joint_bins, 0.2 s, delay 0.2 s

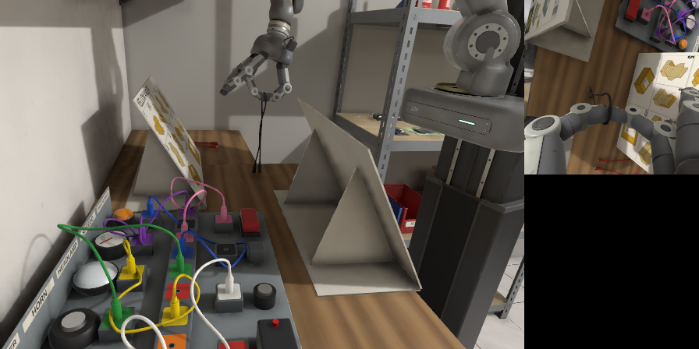R joints 43 22 -18 116 22 58 -99, 394 -351 1101, 30 18 -94, 95 -6 29, 0, tips 0 -16 158, 30 109 170, 0 2 160, -30 97 175. Torso joints 892. Base. Camera 813 504 1267, -42 -82 -38, -90 43 6

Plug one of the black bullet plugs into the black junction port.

128 128 128 128 128 128 128 0 128 128 128 128 128 128 128 128 128 128 128 128 142 128 128 128
